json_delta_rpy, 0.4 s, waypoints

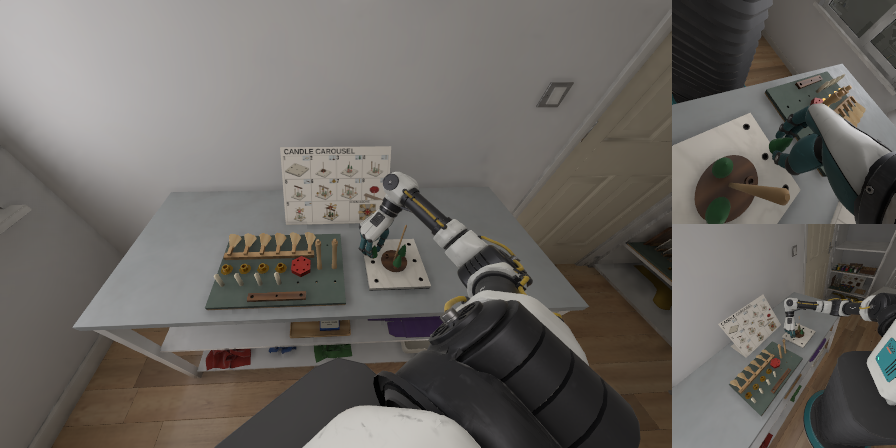R 362 -427 86, -9 0 -100, 6 100 -1, 17, tips 16 31 124, 24 63 126, 6 63 125, -10 43 56, -22 42 51. Base. Head -36 45. Camera 71 -53 683, 56 -41 -72, -59 -81 1

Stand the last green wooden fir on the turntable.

{"arm": {"position": {"x": -12.7, "y": -53.3, "z": 4.7}, "rotation": {"roll": 1.3, "pitch": -1.7, "yaw": 0.0}, "grip": 0.02, "thumb": {"thumb_x": 2.1, "thumb_y": 12.8, "thumb_z": -3.9}, "index": {"index_x": -0.8, "index_y": -8.3, "index_z": -2.6}, "middle": {"middle_x": -0.2, "middle_y": -4.8, "middle_z": -1.8}, "ring": {"ring_x": -0.1, "ring_y": 0.2, "ring_z": -0.1}, "little": {"little_x": 0.6, "little_y": -0.8, "little_z": 0.2}}, "base": {"forward": -0.1, "left": 0.4, "turn_left": 0.0}}
